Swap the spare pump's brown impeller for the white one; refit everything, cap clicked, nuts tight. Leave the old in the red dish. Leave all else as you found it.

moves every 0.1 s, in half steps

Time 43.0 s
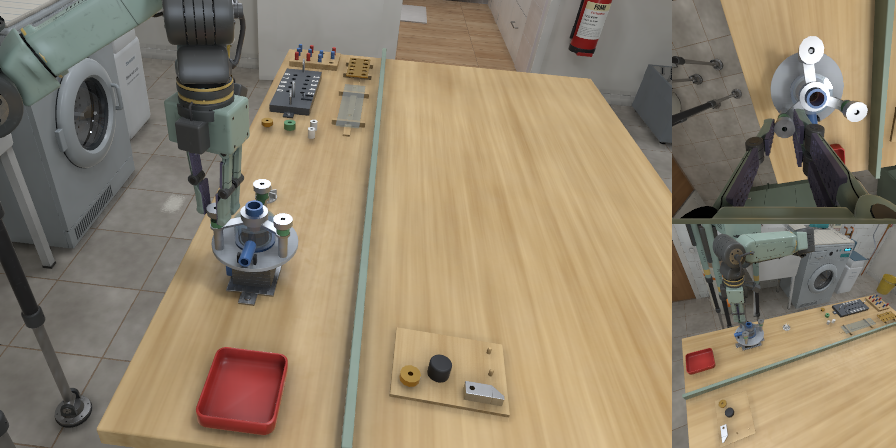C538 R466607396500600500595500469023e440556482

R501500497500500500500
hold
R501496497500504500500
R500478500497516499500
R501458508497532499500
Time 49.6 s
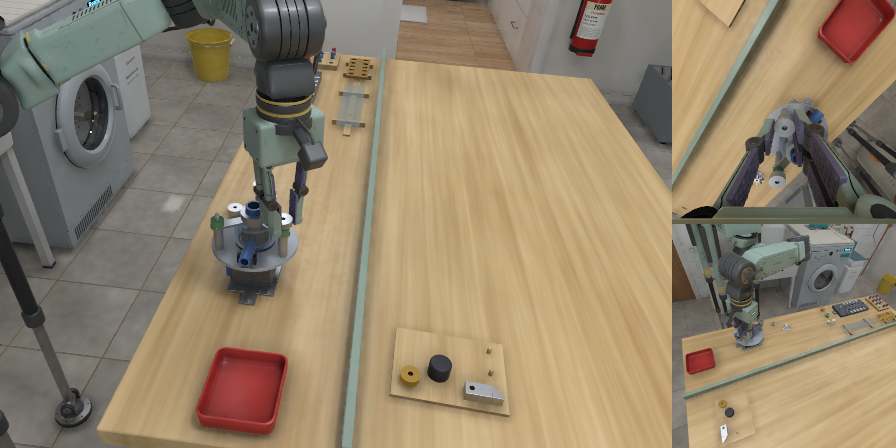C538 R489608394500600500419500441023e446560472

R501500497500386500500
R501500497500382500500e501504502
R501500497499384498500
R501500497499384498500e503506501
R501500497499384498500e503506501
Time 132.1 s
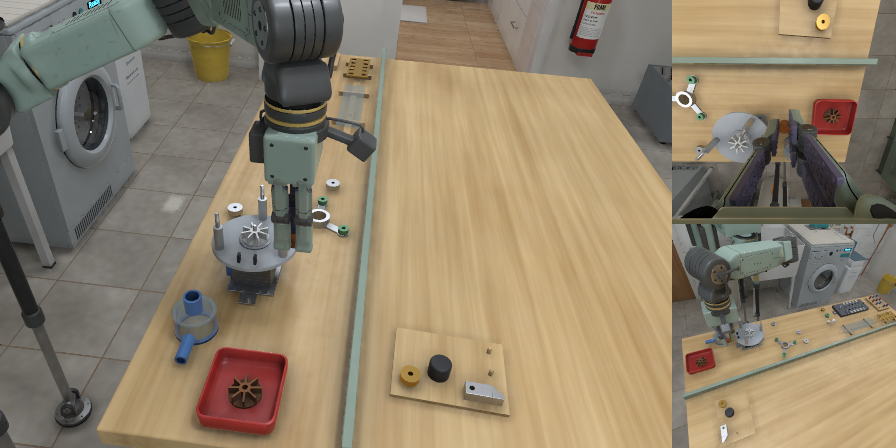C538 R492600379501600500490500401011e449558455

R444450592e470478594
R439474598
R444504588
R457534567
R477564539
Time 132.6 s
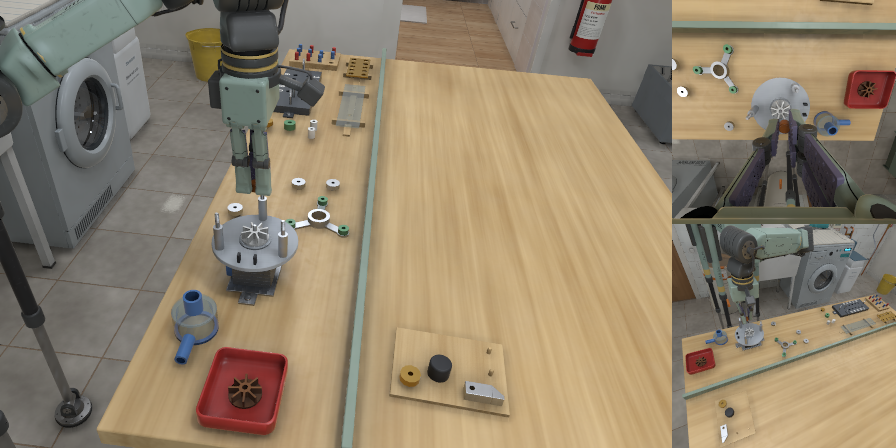C538 R479600401501600500490500401011e440555480

R492578515
R499568503
R498550501
R498524501
hold
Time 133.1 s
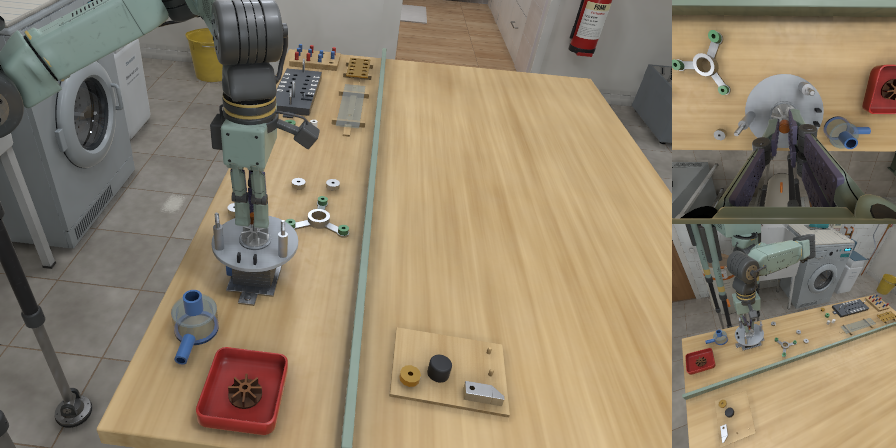C538 R478613402500600500490500401011e441561484

hold
R501502502
R503506501
R502516499
R499522498
R498516501
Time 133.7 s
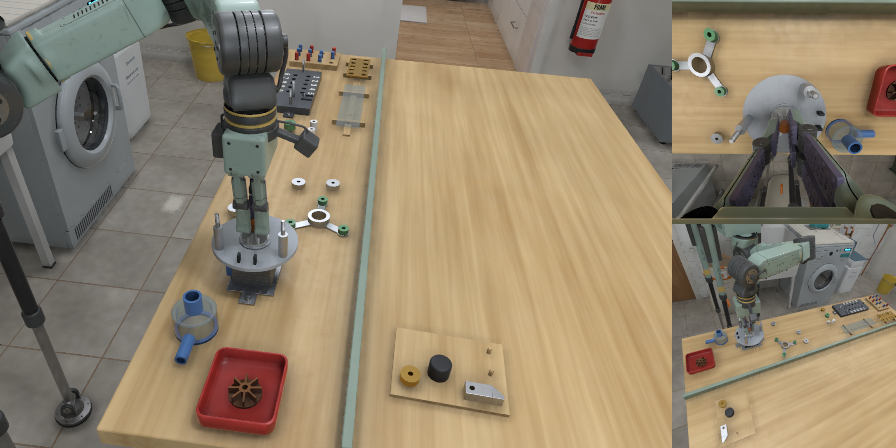C538 R478616402500600500490500401011e442562484

hold
hold
hold
R500518500
R500528500
R500530500
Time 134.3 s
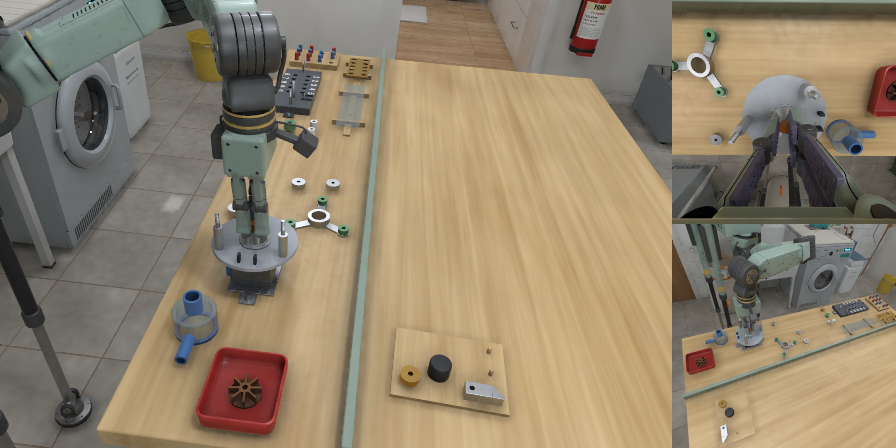C538 R478617402501600500490500401011e442562484

R500526500
R500512500
R500498500
R500494500
hold
hold
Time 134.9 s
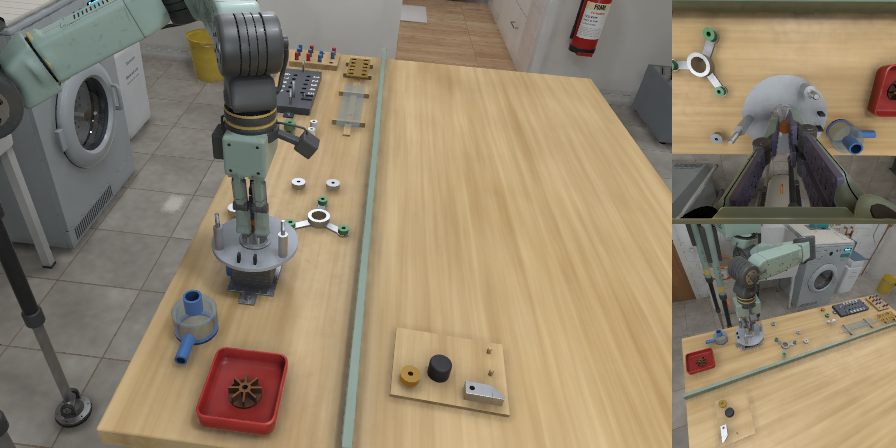C538 R478617402500600500490500401011e442562484

R500496500498500501513
R500498500
R500500500
hold
hold
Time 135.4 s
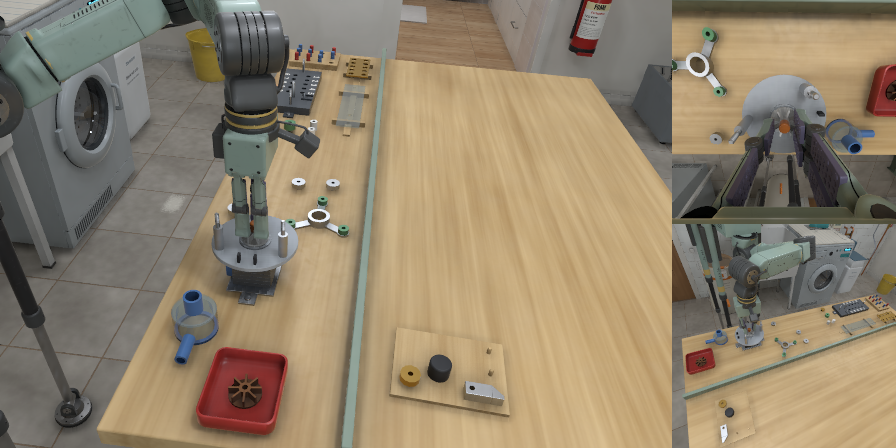C538 R478616402500600500490500401024e442562484

hold
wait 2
R500472500
R500442500
R499418498
R495410491502500499512
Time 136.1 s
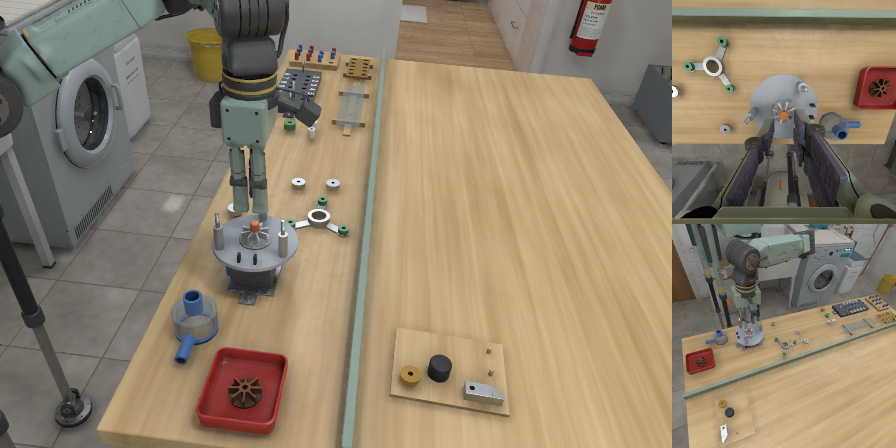C538 R478603401500600500490500401024e440558483

R481416468e507478464
R464436442e522496451
R449474416e524496438
R440510400
R444552407
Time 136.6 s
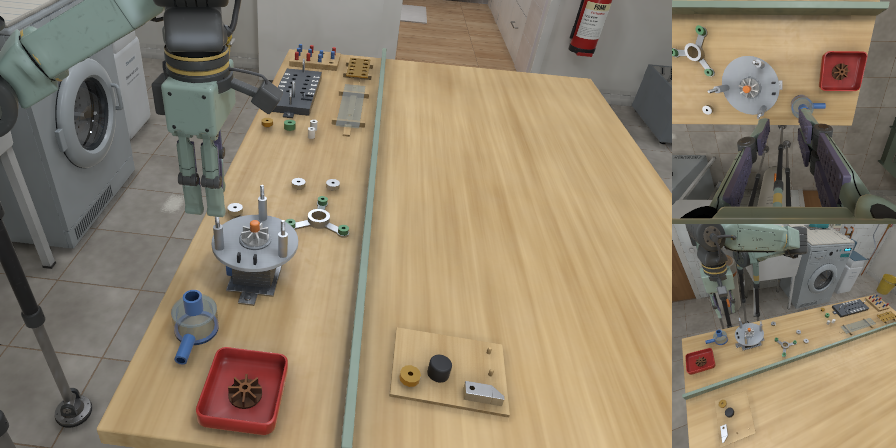C538 R466595382500600501490501401036e444554469

R457584426e538550454
R475606456e541572476
R489606480e527562498
R494584494
R497552499
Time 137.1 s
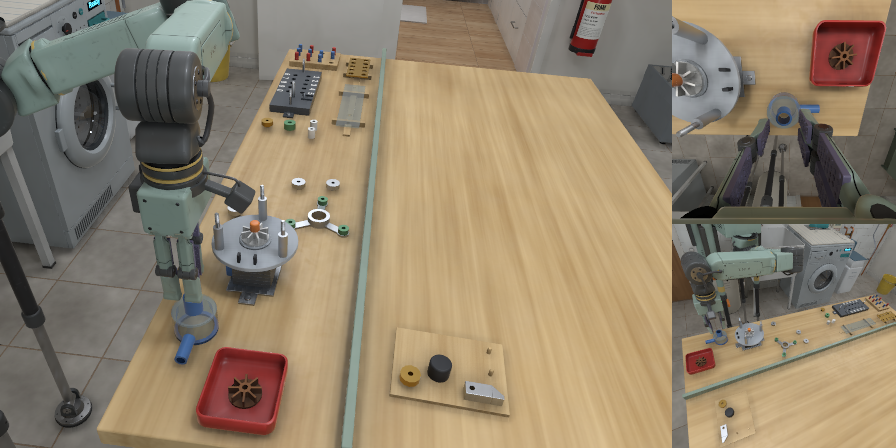C538 R461619373500600501490501401036e452567462

R501526502
hold
hold
R500500500
hold
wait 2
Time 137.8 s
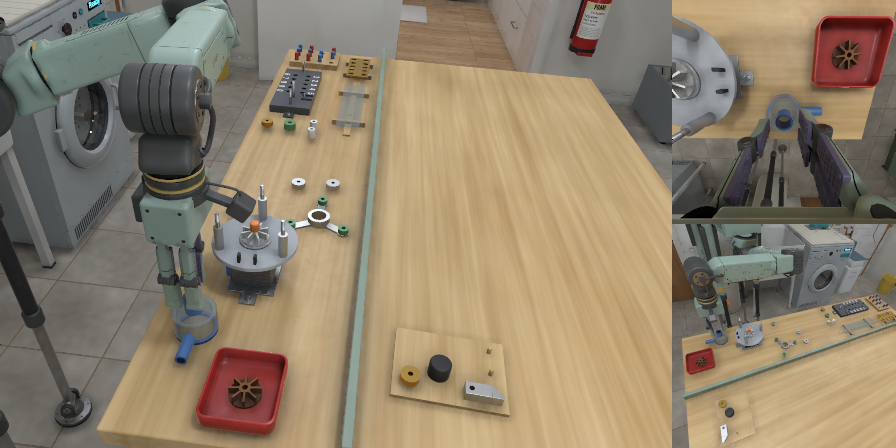C538 R461621373500600500490500401036e452568463

R500518500
R500534500
R500536500
R500528500498500501464
R500516500
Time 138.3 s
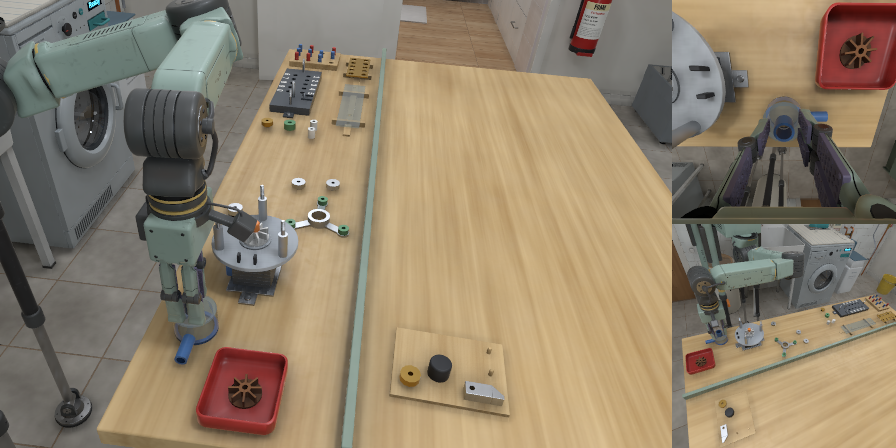C538 R461629373500600500490500401034e453571463

hold
hold
hold
hold
R500472500
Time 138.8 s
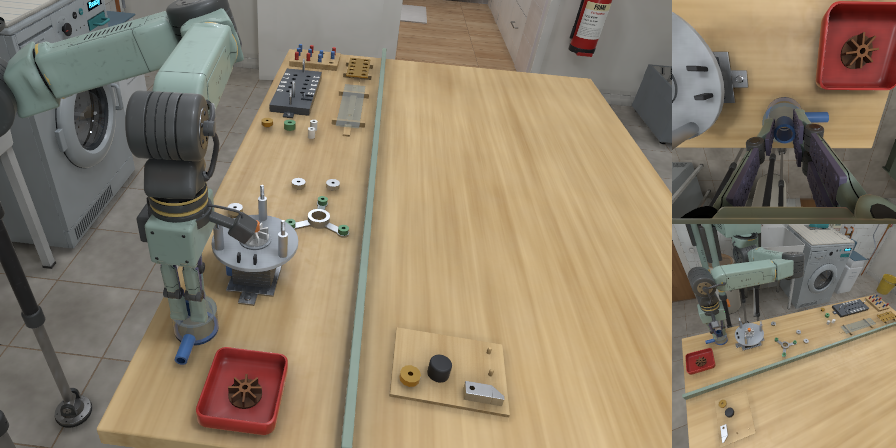C538 R461628373500600500490500401022e453572463

R500444500
R500422500
R500412500
R500406500
R500408500
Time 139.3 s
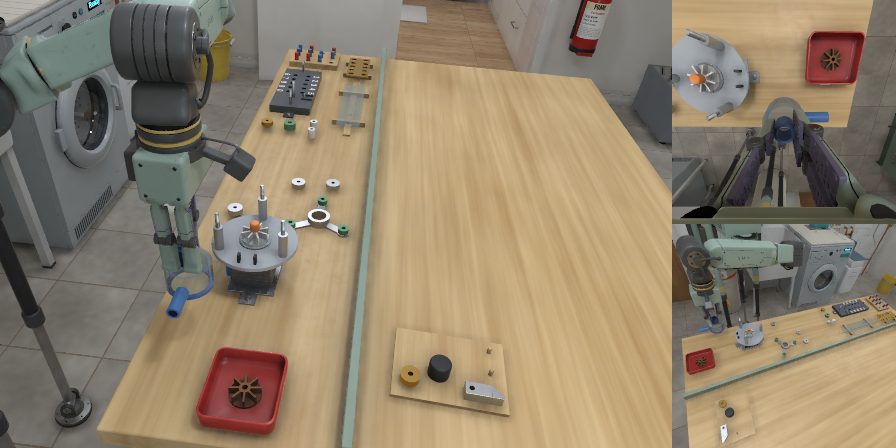C538 R461605373500600499490499401022e450562462

R500414500
R504422507
R519442532e491486511
R536468560
R551488586
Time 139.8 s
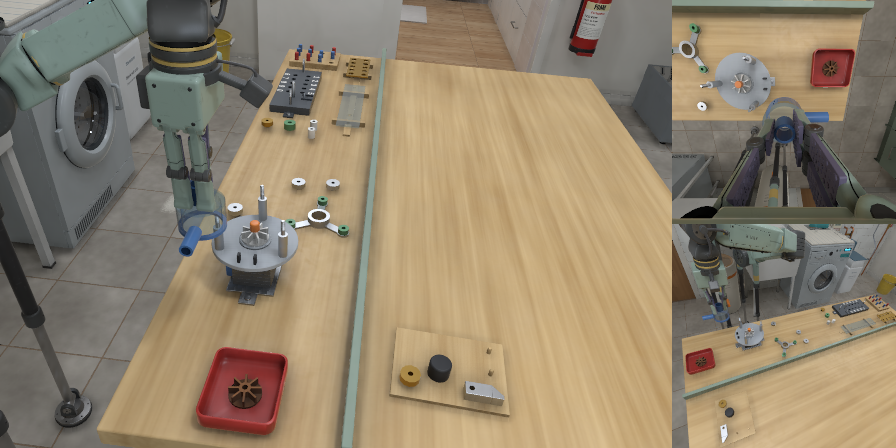C538 R467590383500600499490499401022e446556465

R560498600
R555506591
R543518574
R524542543502502499500
R510560518
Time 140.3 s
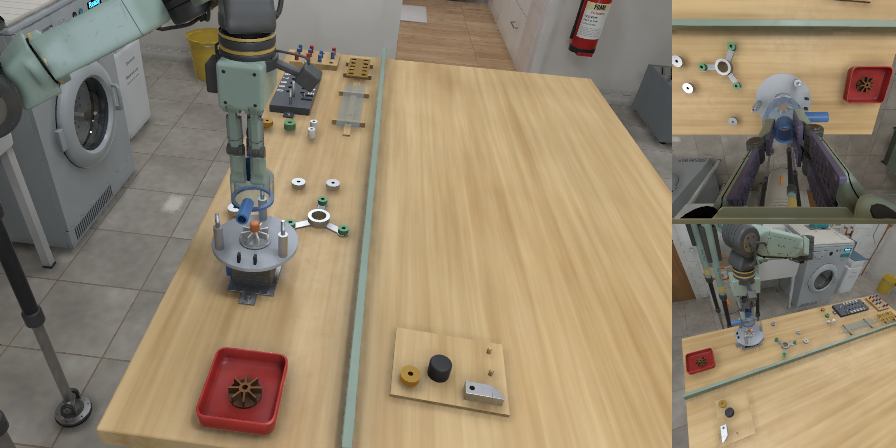C538 R478596402500600500489500401022e443561480

R501558504
R500546500
R499526498
hold
hold
hold
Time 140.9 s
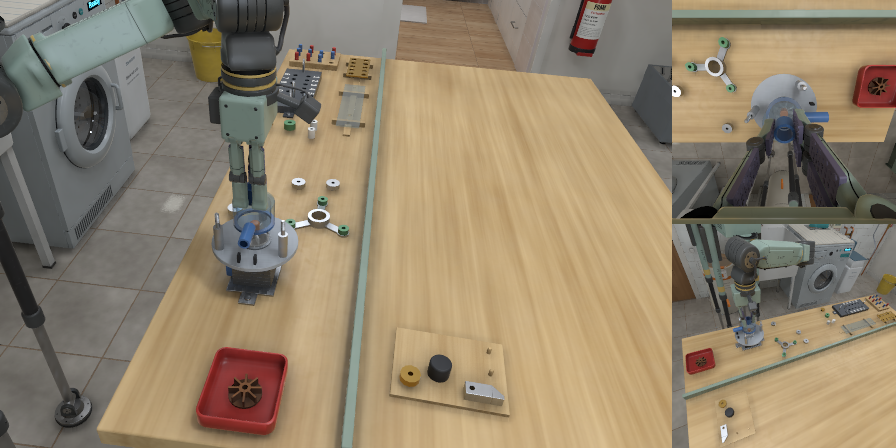C538 R478604402500600500489500401022e444566482

R501504502
R501510502500502500500
R500520500
R500526500500502500500
R500524500
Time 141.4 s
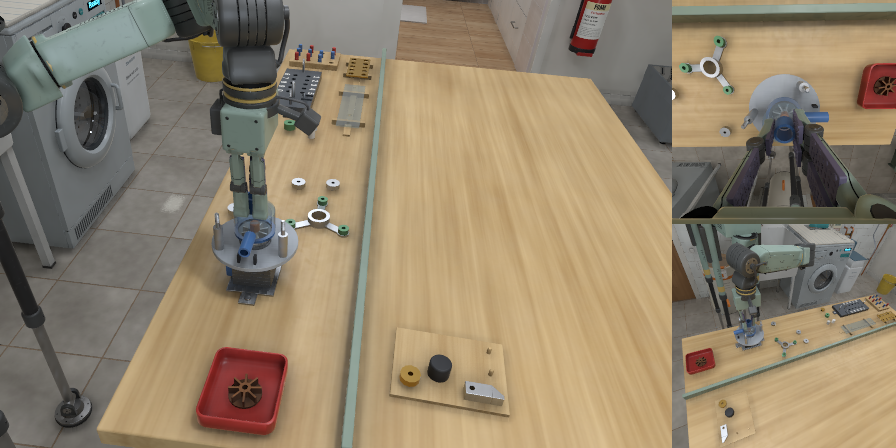C538 R478609402500600500487500401022e445568483

R500520500
R500514500
R500512500e504512501
R500512500
R500516500
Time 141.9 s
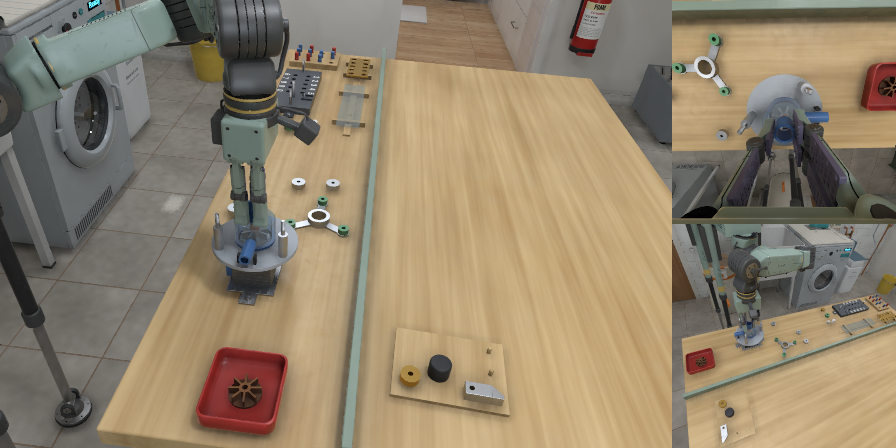C538 R478612402500600499487499401022e445570484

R499524498504500499500
R499526498508500499500
R499528498
R499528498507500502500
hold
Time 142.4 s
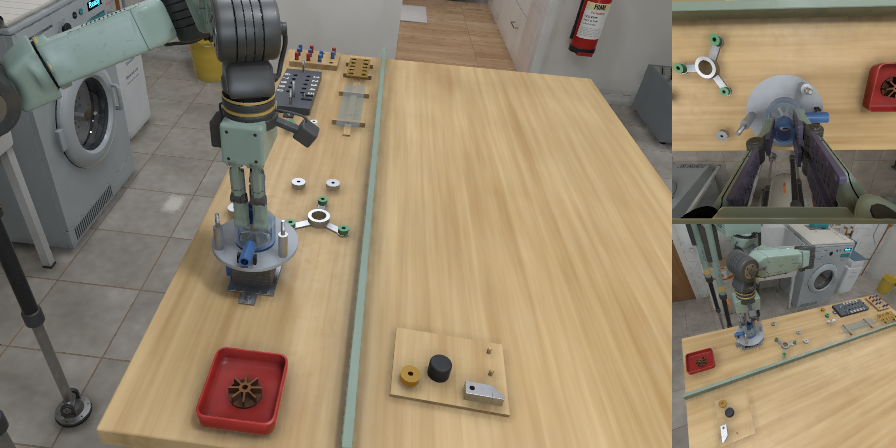C538 R478612402501600501488501401022e446570483

hold
R500514500503500501500
R501502502498500501512
R500500500
R500500500
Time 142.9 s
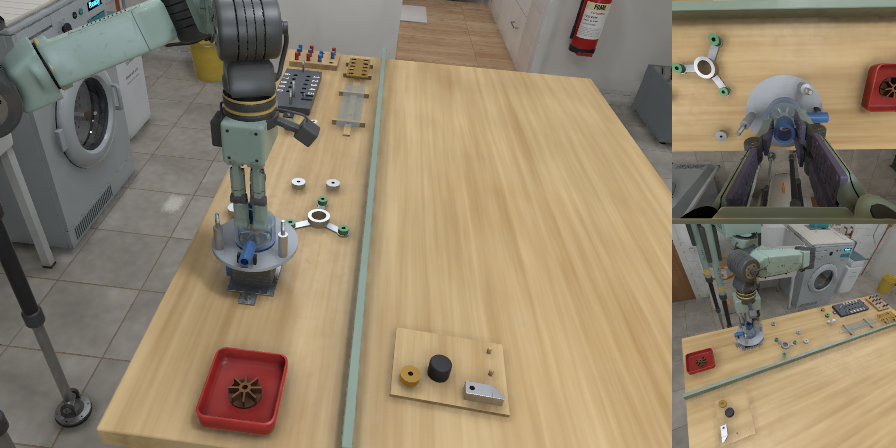C538 R478612402500600500488500401029e445570484

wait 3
R500500500
hold
hold
R500472500
R501444502500498500513
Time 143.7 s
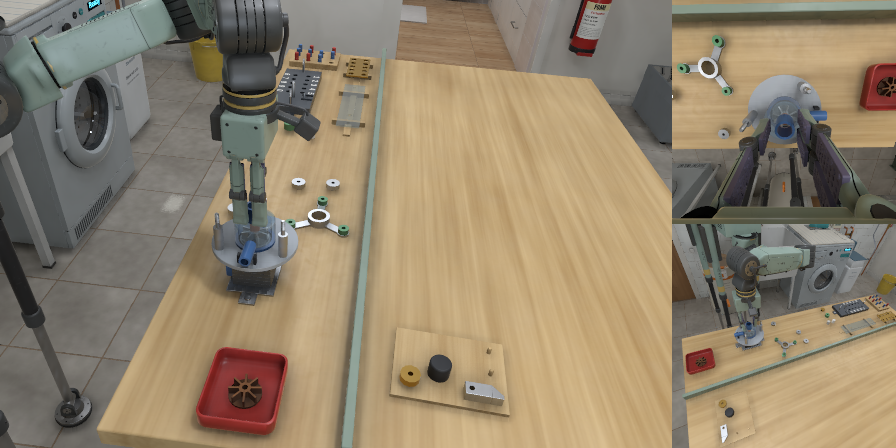C538 R478608402500600500488500401034e445569483

R508428512498490501500
R520432529500478500500
R540452558500468500500
R557480585500464500500
R566512600500460500500
